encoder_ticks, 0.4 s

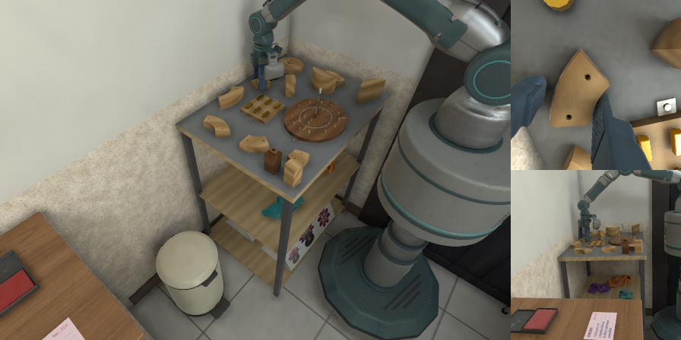R joints -12 65 67 0 48 -61, 709 140 20, 0 0 -100, -95 30 0, 58. Torso joints 251. Base. Camera -133 792 705, 54 -39 -75, -59 -81 0
1915,2789,2807,2047,2596,1356,58,251,0,0,2048

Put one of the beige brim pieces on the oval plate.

1915,2791,2804,2047,2596,1356,36,251,0,0,2048
